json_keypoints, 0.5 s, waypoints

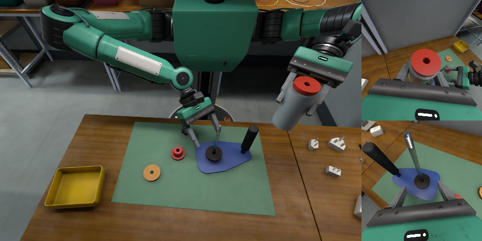R 550 -10 80, 54 45 -71, 64 -76 0, 84. L 586 176 289, 69 -45 -57, -54 -84 1, 58. Base. Camera 910 -55 621, -61 -7 -79, -8 100 -3
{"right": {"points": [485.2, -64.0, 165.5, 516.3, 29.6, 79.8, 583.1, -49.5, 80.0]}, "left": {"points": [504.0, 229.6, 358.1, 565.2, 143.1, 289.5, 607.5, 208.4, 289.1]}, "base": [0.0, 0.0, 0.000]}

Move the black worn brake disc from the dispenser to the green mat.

{"right": {"points": [508.3, -45.9, 139.9, 539.6, 47.2, 54.0, 605.5, -30.9, 54.2]}, "left": {"points": [503.9, 229.7, 358.4, 566.7, 145.9, 289.8, 605.7, 206.0, 289.5]}, "base": [0.2, 0.1, 0.000]}
